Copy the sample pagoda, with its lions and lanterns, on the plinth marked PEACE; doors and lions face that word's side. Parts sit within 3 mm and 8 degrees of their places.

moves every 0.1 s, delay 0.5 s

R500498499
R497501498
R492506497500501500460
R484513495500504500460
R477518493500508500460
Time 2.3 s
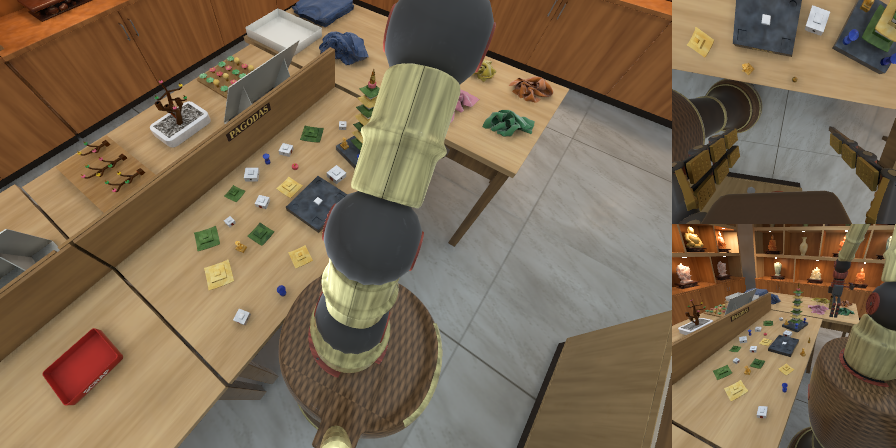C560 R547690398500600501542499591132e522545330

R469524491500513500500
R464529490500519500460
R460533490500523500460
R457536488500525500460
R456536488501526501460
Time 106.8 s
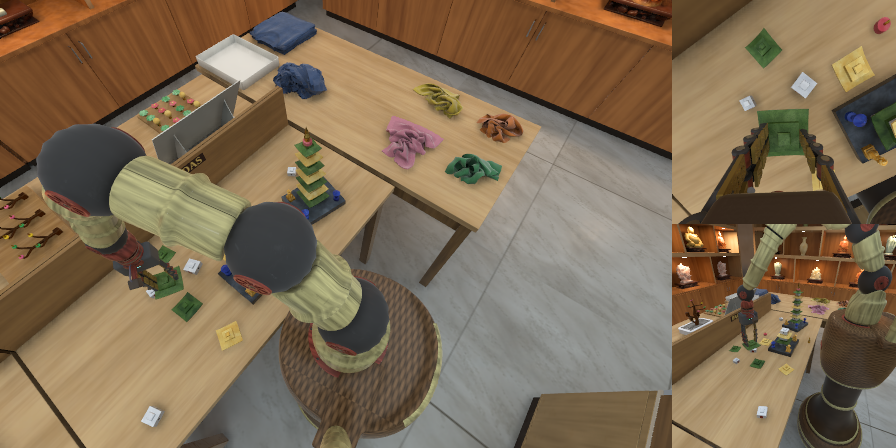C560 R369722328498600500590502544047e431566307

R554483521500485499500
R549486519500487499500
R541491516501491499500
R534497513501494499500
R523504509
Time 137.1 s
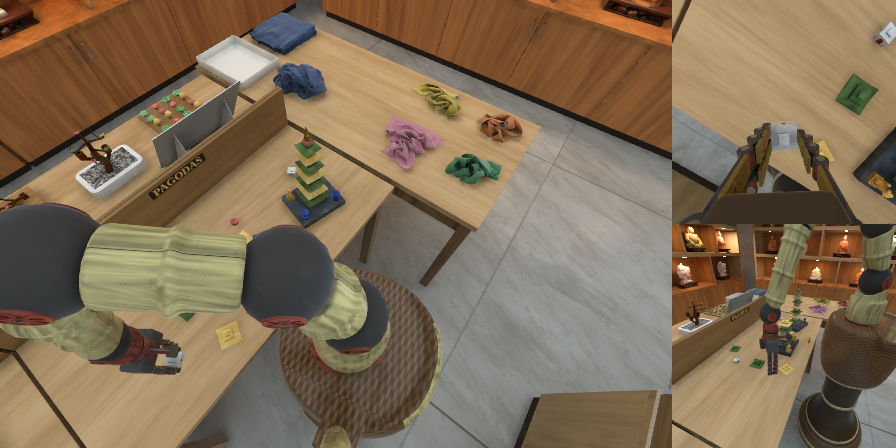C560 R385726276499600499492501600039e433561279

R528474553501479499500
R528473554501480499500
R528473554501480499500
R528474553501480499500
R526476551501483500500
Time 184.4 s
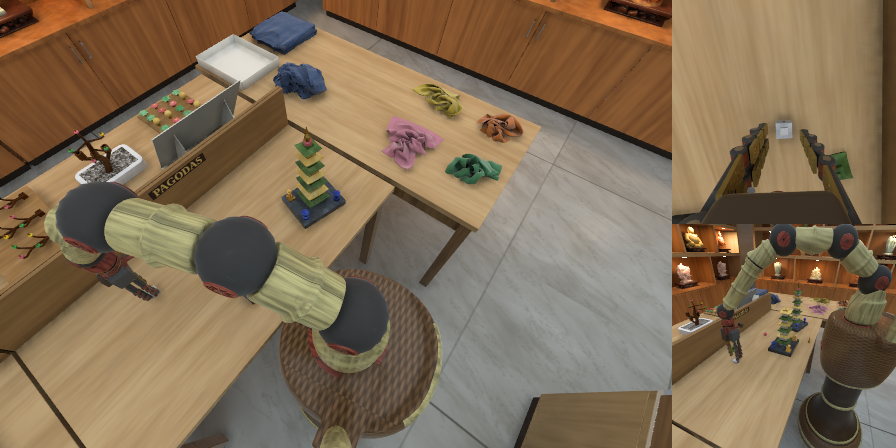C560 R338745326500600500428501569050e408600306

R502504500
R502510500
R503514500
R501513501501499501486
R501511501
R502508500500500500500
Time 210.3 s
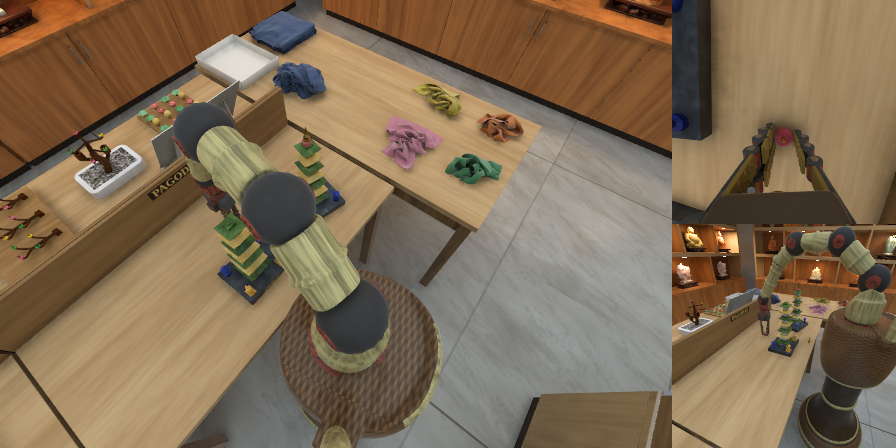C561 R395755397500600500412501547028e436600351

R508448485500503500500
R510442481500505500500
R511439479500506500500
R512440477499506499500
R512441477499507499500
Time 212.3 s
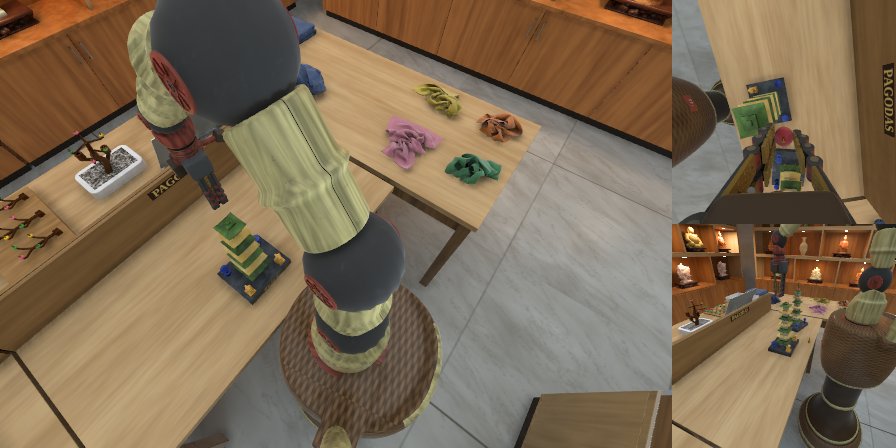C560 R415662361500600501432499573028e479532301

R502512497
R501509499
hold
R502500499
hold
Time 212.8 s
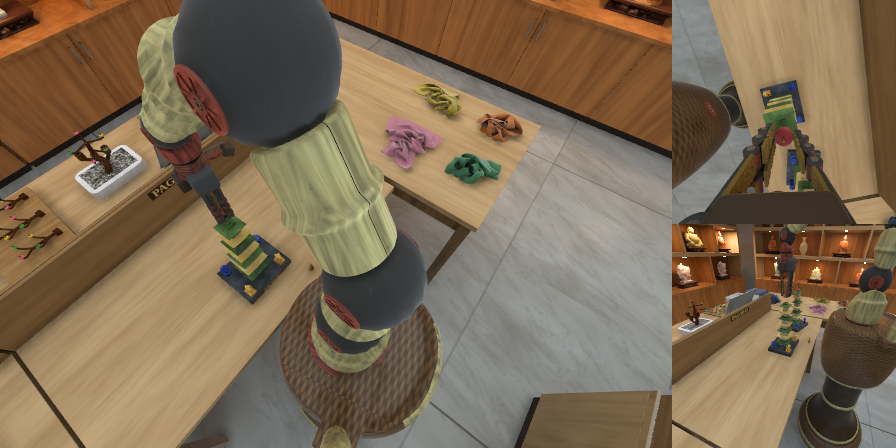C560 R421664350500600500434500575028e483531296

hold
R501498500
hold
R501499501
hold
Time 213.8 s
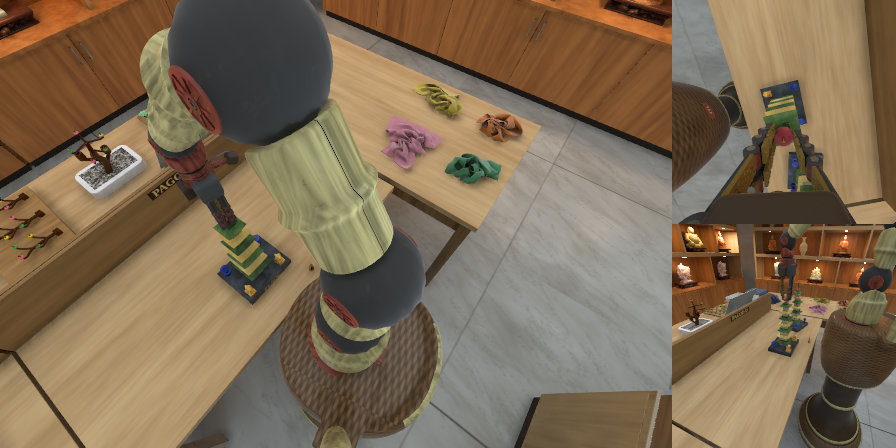C560 R421668350500600500434500575028e482532297

R502501500
R502503500
R502504500
R501504500
R502503499
R502502499
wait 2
R501499500
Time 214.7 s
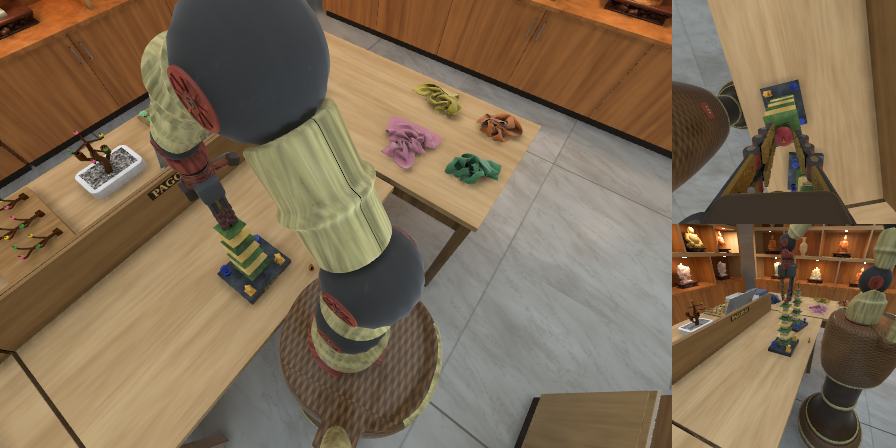C560 R422670350500600500434500575028e481532298

hold
hold
hold
R501498499500500500515
hold
hold
R501499500
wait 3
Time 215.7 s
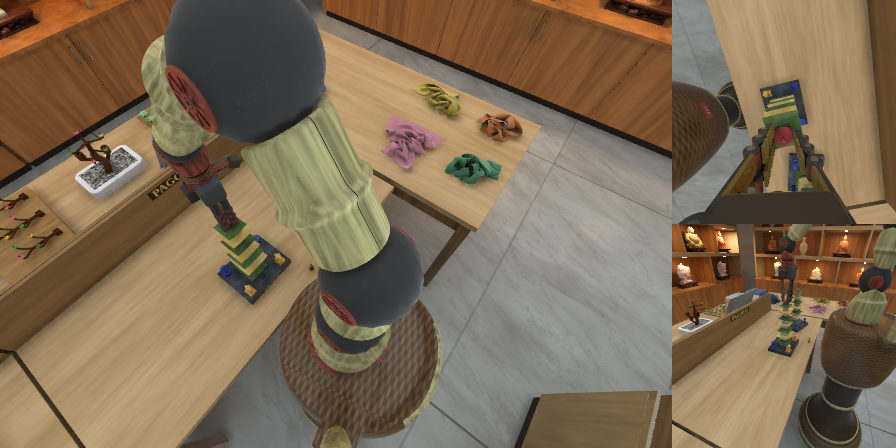C560 R422671350500600500434500575028e481532298

hold
hold
hold
R502491500
R505483499
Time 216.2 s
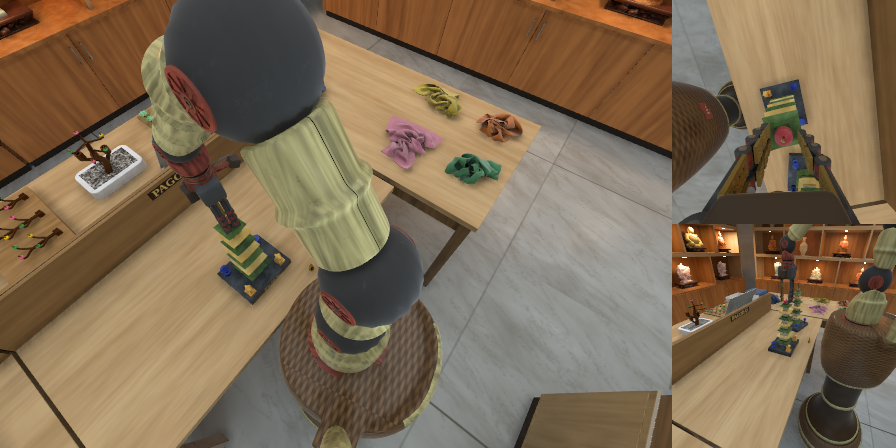C560 R422671350500600500434500575043e481532298

R514478499
R524478499500500500496
R535484499500501500500
R542493499500502500500
R542507499500502499500
R539520499500503499500
R535536499500503499500
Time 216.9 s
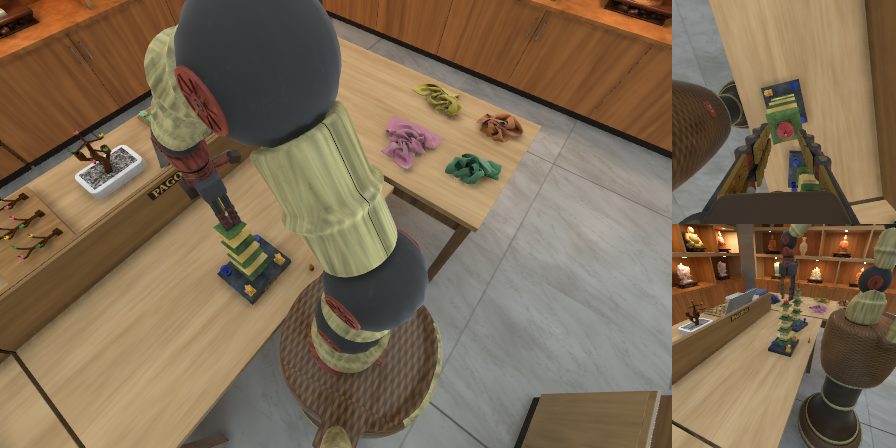C560 R426665350500600500433500575043e488530293

R533547500500504499500
R531554499500504499500
R529556499501504499500
R526557498501504499500
R523557498501504500500
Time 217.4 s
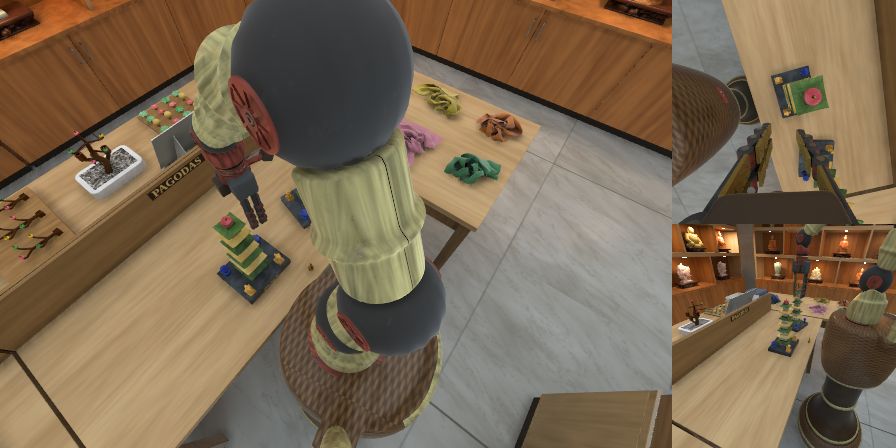C560 R445668350499600500437499577039e493529291

R522558498501504500500
R522558498501504500500
R521556498501504500500
R518551498501503500500
R514544498e489535539
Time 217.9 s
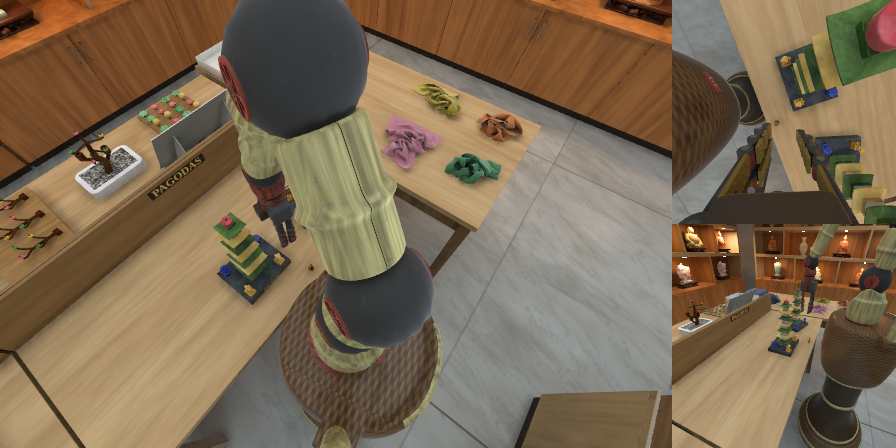C560 R459697350500600499442501582039e485538308

R511536498501501500500
R507526499
R504518498
R502512498
R501508498501500500500
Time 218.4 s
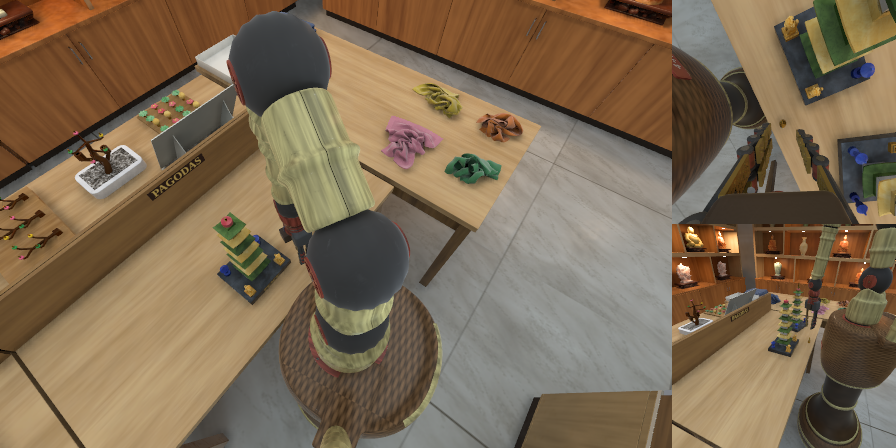C560 R469726349500600499447501585039e479557331

R501504499
hold
hold
Re507502483
Re507502482
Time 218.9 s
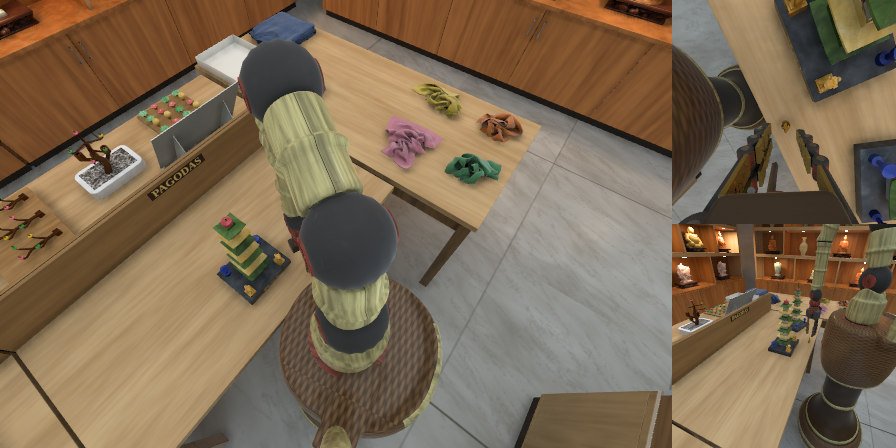C560 R472738349500600499448500585039e477566337

Re507502482
R500499498
Re506502482
R500498498
R500498498
hold
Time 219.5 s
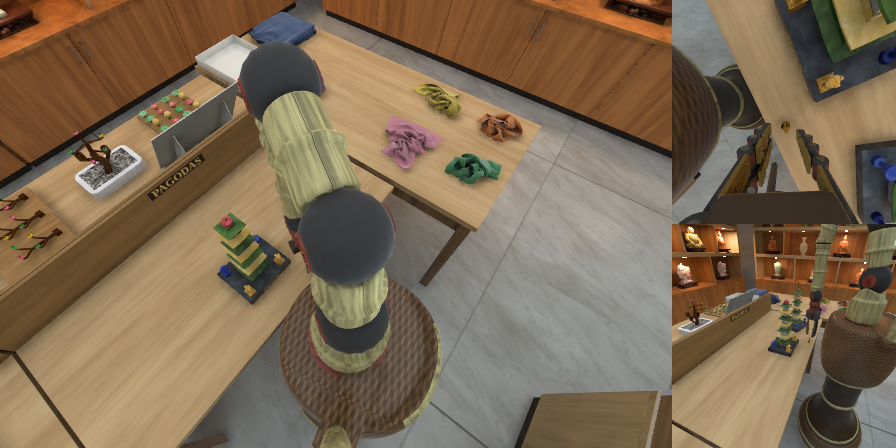C560 R472739349500600500448500585039e477566338

Re508503481
hold
hold
hold
hold
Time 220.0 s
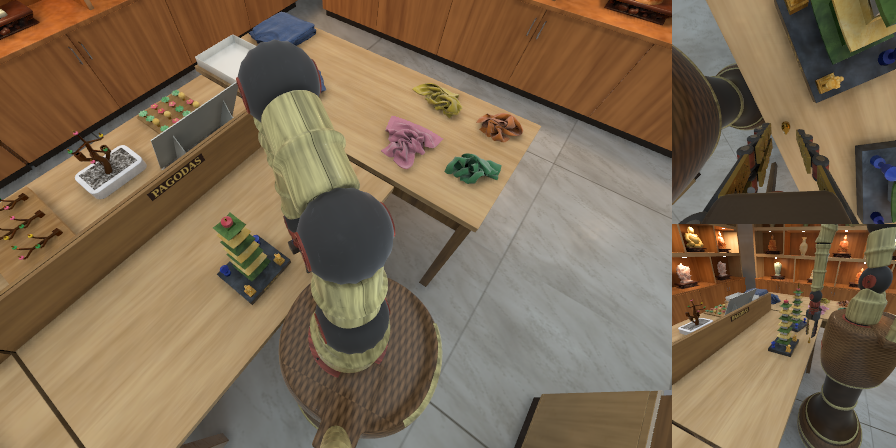C560 R471739349500600500448500585039e476566338

hold
R502506501
R503514503
R503522503
R501525502
R501524499
R501520498501500500486
R501514498
R501509499
R500504499
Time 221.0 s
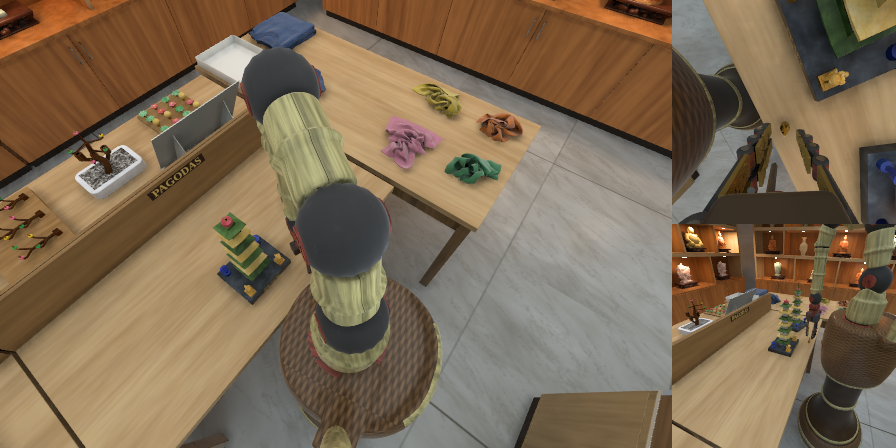C560 R472746350500600500448501585039e475574344

Re494502515
Re494501515
R501499499500500500479
Re498500507
hold
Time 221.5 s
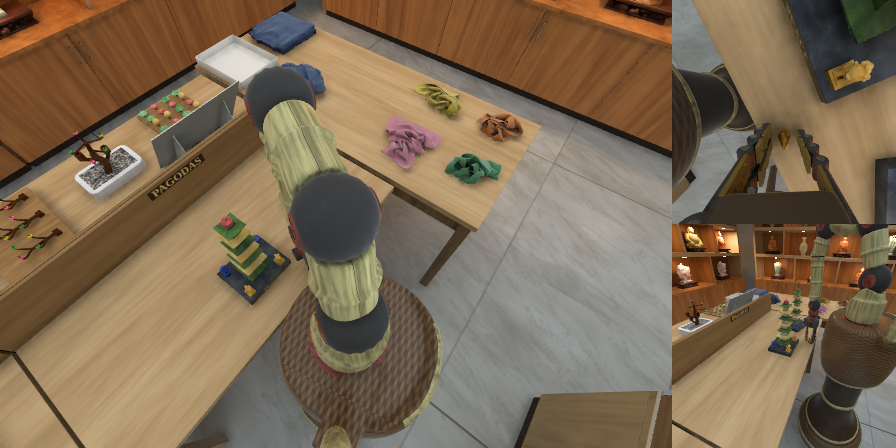C560 R473755350500600500448500585039e473582348

R500498498
hold
hold
hold
R500490499
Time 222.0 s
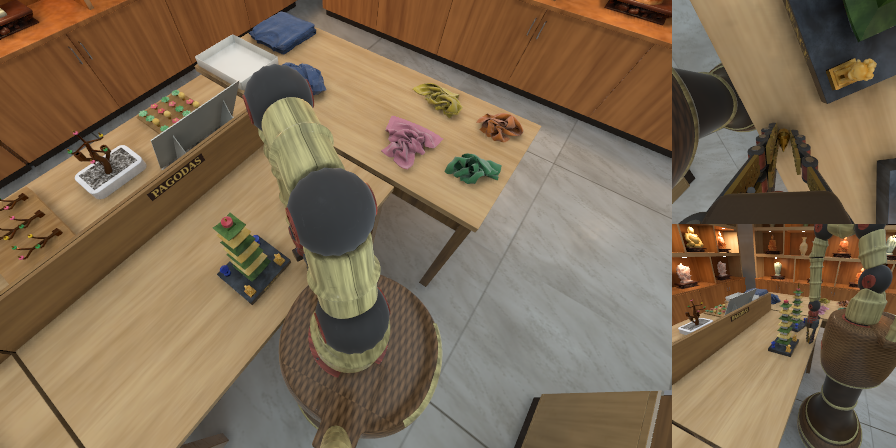C560 R473755350500600500448500585019e472582351

R500480499
R500466500
R500455499
R498444499
R496437499
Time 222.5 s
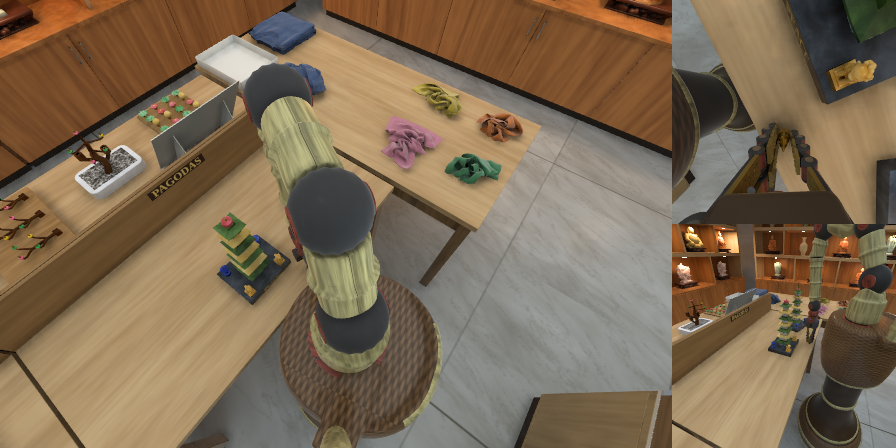C560 R472755350500600500448500585018e472581350

R493434499499500500500
R491434499
R488435499
R486436499
R481437499
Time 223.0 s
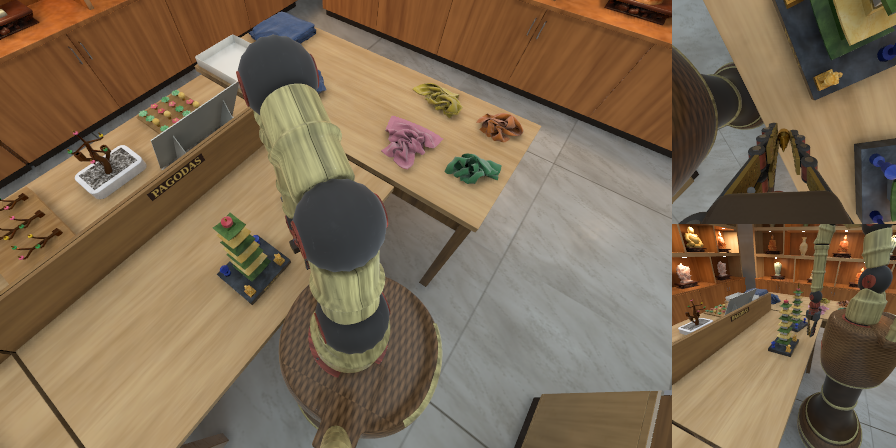C560 R472733350500600501448499585018e477557337

R476438499
R469441500
R463445500
R456452500499500500500
R450458500
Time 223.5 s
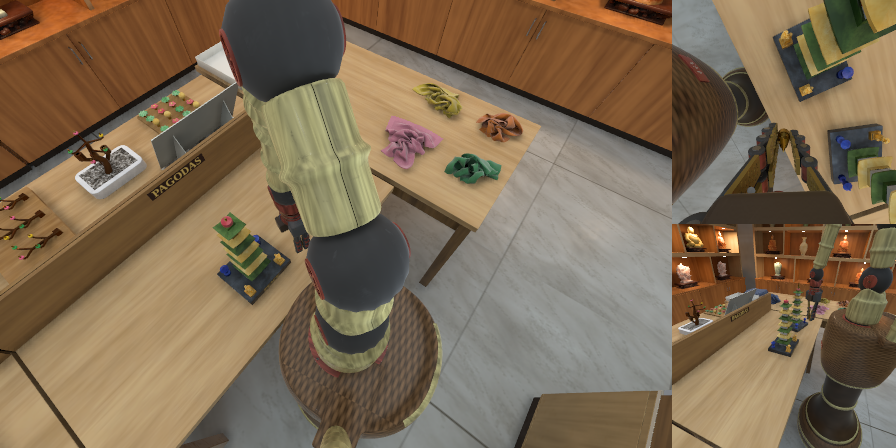C560 R466700350500600501448499585018e487534308

R448463500
R450467500
R458475499
R466484499
R476496499
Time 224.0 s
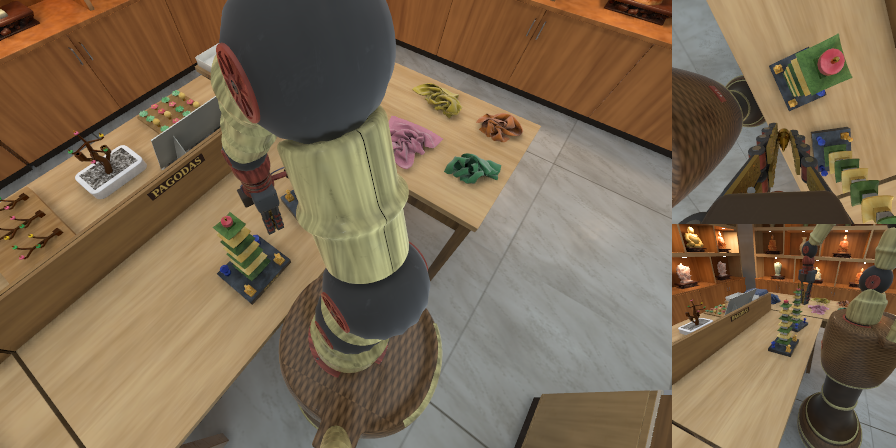C560 R446672350501600501448499585018e491527293

R486505500
R494509500
R499508500
hold
hold
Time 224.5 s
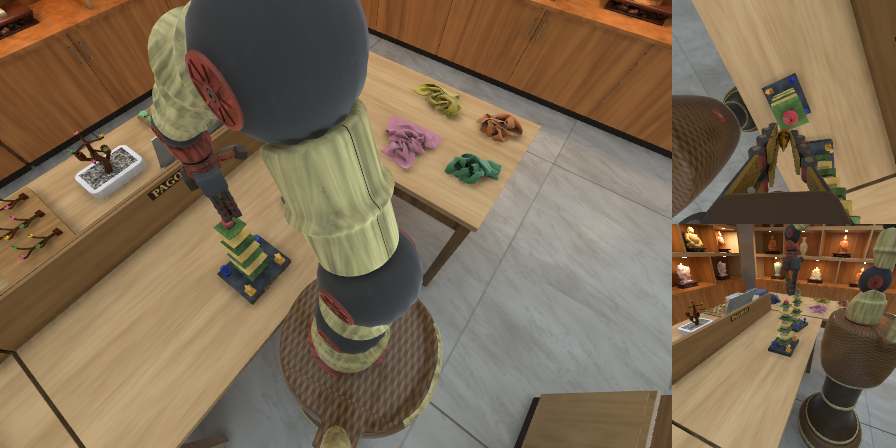C560 R424659349501600500448500585018e486527294

hold
R501499499
hold
R501500500
hold
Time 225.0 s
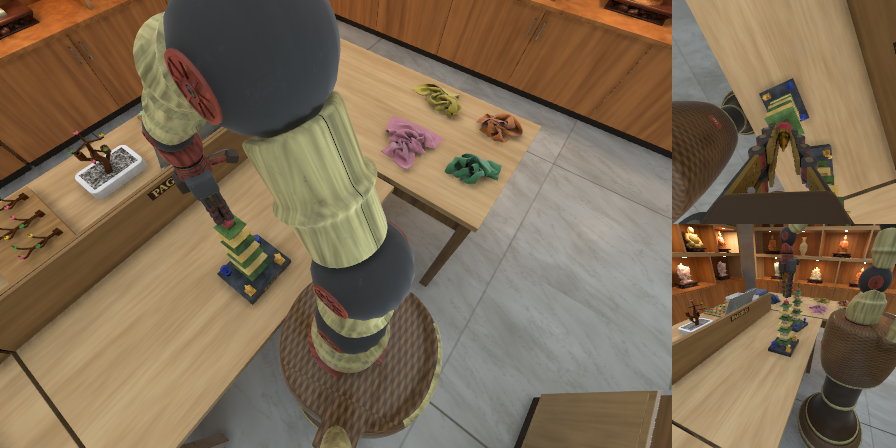C560 R422663349500600500448500585018e484528296

R502499500
hold
hold
hold
hold
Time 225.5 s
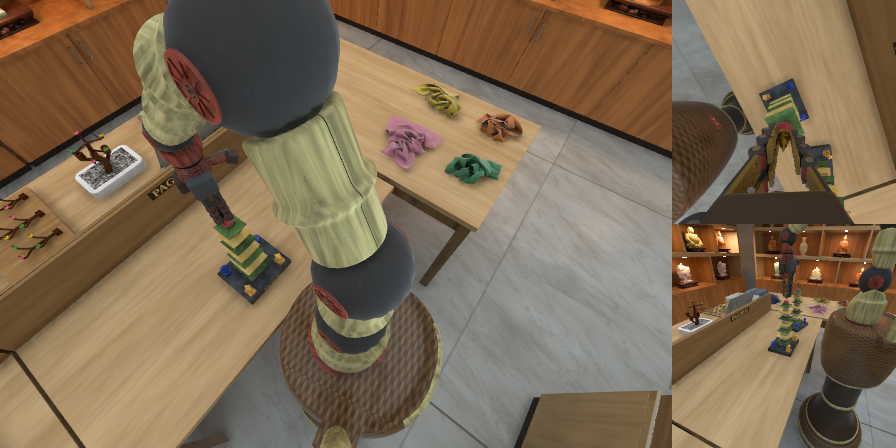C560 R422664349500600500448500585018e483528296

hold
hold
R501498500
hold
hold
R502498500
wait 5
R501502500
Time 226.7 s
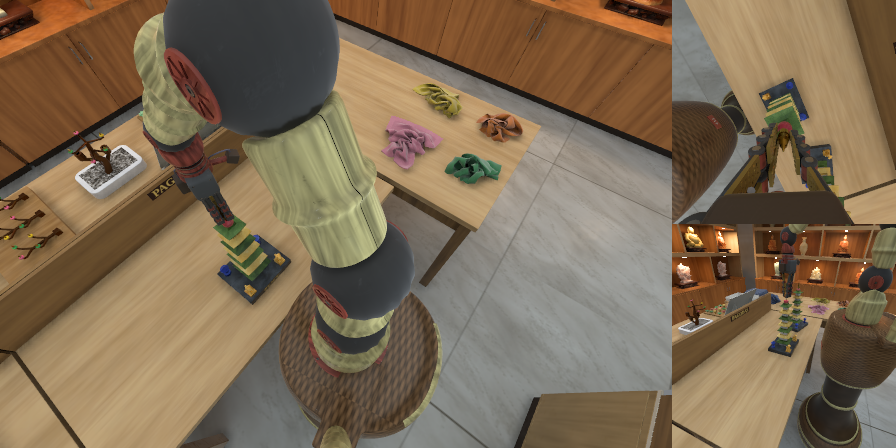C560 R422663350500600500448500585018e483528296

R501505500
R501507500
R501506500
R501505500
R501504500
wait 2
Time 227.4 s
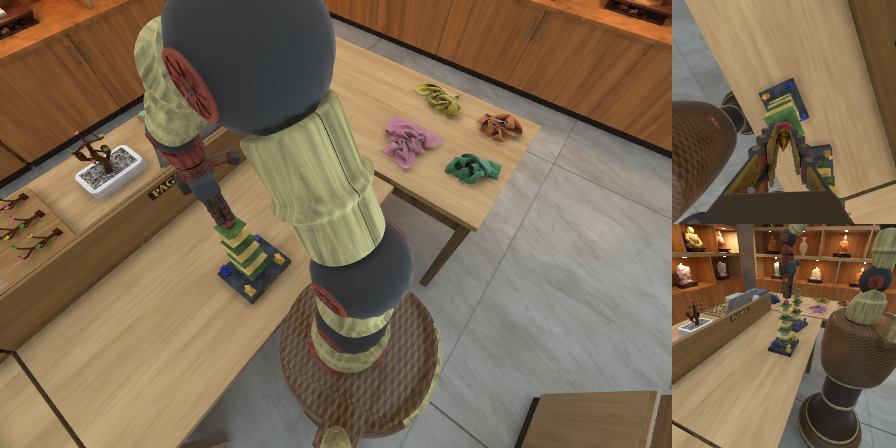C560 R422666350500600500448500585018e482529297

hold
R502499499500500500515
hold
hold
hold
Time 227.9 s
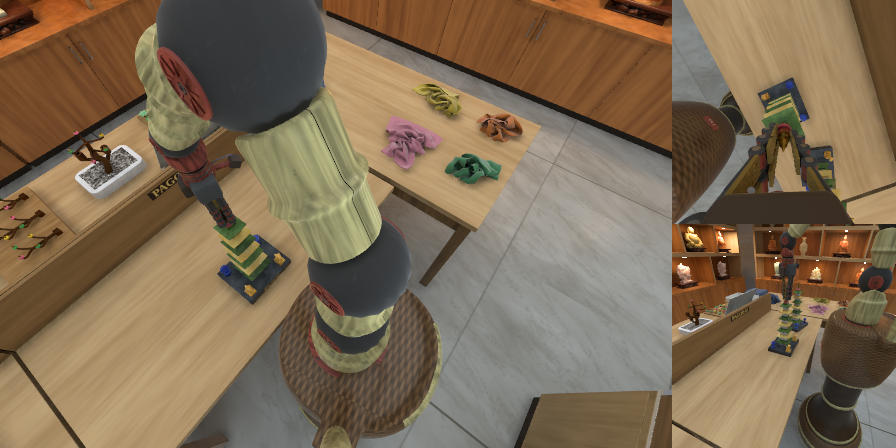C560 R422668350500600500448500585018e481529298

hold
hold
hold
hold
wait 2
R501491500
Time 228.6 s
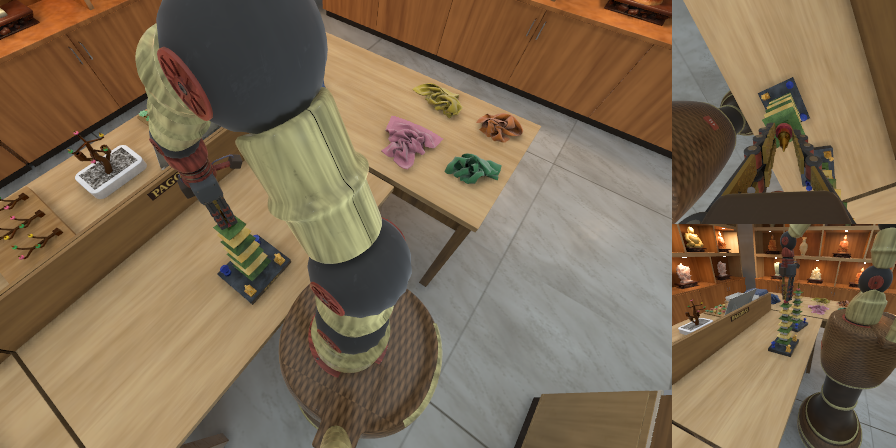C560 R422668350500600500448500585033e481529298

R501481500
R501468500
R502461499
R504461501
R509465503500500500540
R521474507500500500540
R534481511500500500540
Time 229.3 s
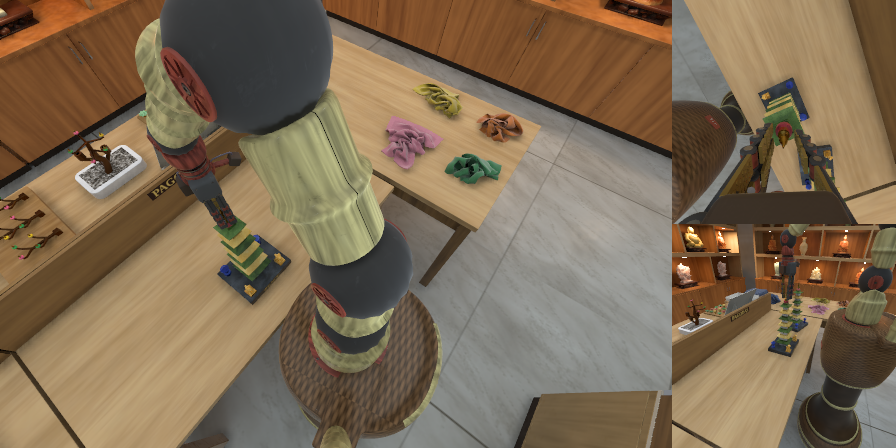C560 R422663350500600500448500585034e485528295

R546489514499500499540
R552493516499500499540
R548497516500500499540
R540498513501500499537
R530499509
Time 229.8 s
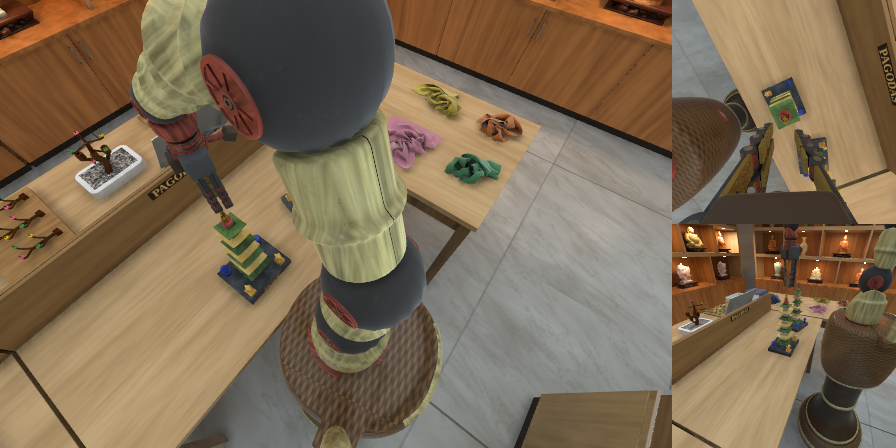C560 R428646352499600501448499585034e495525287

R522499506
R512500503500500499500
hold
hold
hold
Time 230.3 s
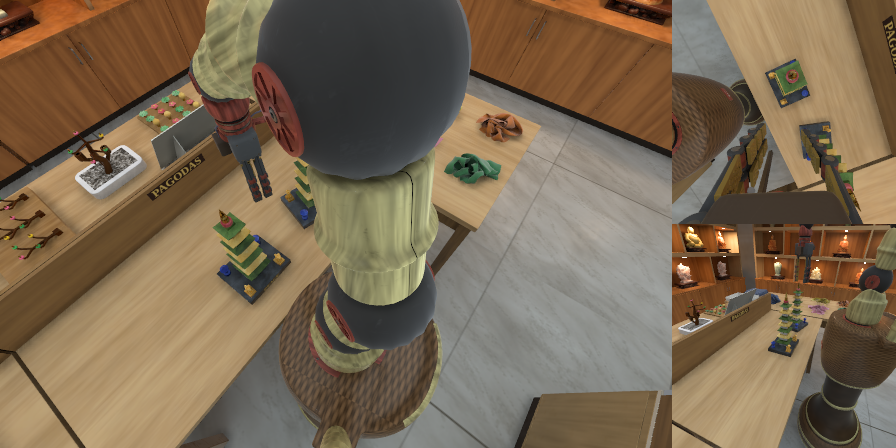C560 R450644360499600500448500585064e500524282

hold
hold
hold
hold
hold
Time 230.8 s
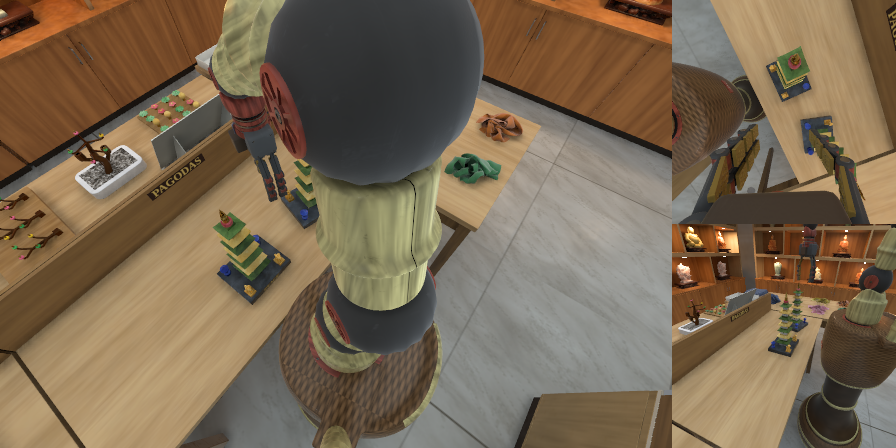C560 R454644361500600500448500585080e501524282

hold
hold
hold
hold
hold
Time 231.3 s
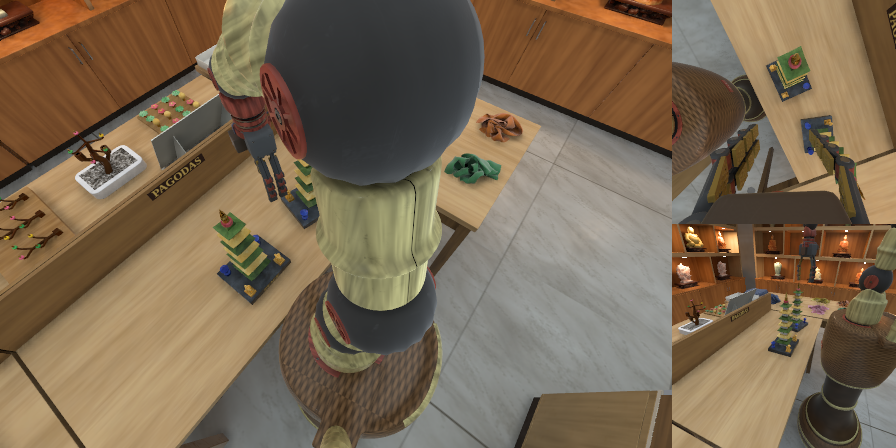C560 R454644361500600500448500585080e501524283

hold
hold
hold
hold
hold
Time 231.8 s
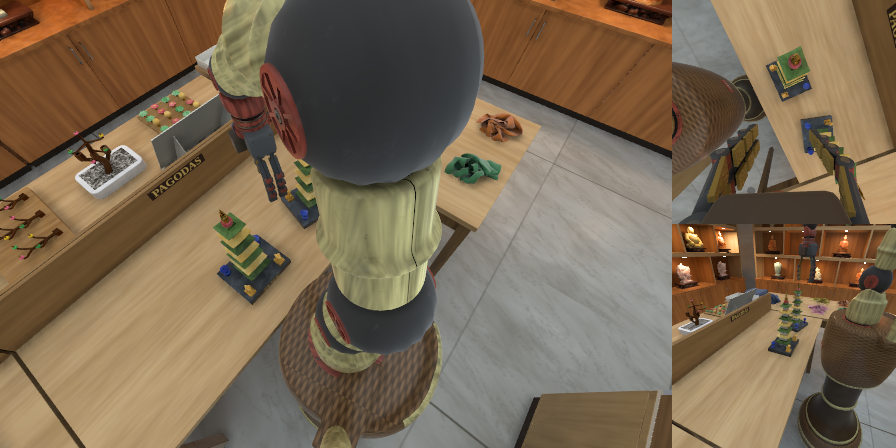C560 R454644361500600500448500585080e501524283

done
